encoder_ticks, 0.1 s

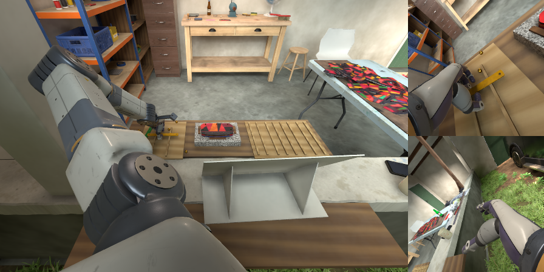R joints -8 33 24 139 -141 58 -92, 496 -313 282, 69 66 -30, 69 -72 -1, 96, tips 15 -12 123, 21 106 124, 4 106 125, -13 107 122, -28 104 102. L joints 50 108 -104 85 48 -17 87, 223 783 19, 0 0 -100, -46 -89 0, 17, tips 17 -25 106, 17 -69 108, 6 -43 74, -10 -40 66, -21 -39 59. Torso joints 636. Base. Head 62 41. Camera 89 75 618, 35 67 -66, 89 -46 0
1953,2424,2322,3627,440,2704,997,96,15,-12,123,21,106,124,4,106,125,-13,107,122,-28,104,102,2619,3278,861,3010,2595,1856,3037,17,17,-25,106,17,-69,108,6,-43,74,-10,-40,66,-21,-39,59,636,0,0,2048,2759,2519

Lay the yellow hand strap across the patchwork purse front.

1953,2424,2322,3627,440,2704,997,96,15,-12,123,21,106,124,4,106,125,-13,107,122,-28,104,102,2632,3272,847,3007,2577,1856,3054,17,17,-25,106,17,-69,108,6,-43,74,-10,-40,66,-21,-39,60,636,0,0,2048,2759,2519
